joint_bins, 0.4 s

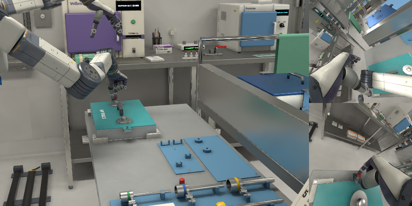R joints 51 -1 -62 70 34 -63 13, 587 135 68, 0 -3 -100, 71 71 -3, 3, tips 19 34 124, 16 58 126, 7 45 63, -10 43 56, -22 42 51. L joints 98 27 -80 112 65 -96 82, 520 32 358, 0 0 -100, -100 0 0, 96, tips 15 12 123, 21 -106 124, 4 -106 125, -13 -107 122, -28 -104 102. Torso joints 797. Base. Camera -17 -1381 526, 45 85 -29, 88 -47 -1

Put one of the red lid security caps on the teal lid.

128 128 128 127 128 128 128 39 126 119 129 127 138 128 128 128 131 128 127 131 128 127 131 128 128 128 128 128 128 128 255 128 128 128 128 128 128 128 128 128 128 128 128 128 128 128 128 128 128 128
